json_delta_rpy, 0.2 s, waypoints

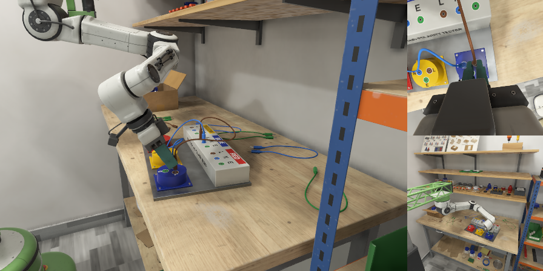R 645 -386 78, 50 0 -87, 0 -100 0, 11. Base. Camera 549 -1052 387, 26 91 -33, 96 -28 -1

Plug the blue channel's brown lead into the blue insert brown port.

{"arm": {"position": {"x": 0.1, "y": 0.0, "z": -11.3}, "rotation": {"roll": 0.0, "pitch": 0.0, "yaw": -0.5}, "grip": 0.00}, "base": {"forward": 0.0, "left": 0.2, "turn_left": 0.0}}
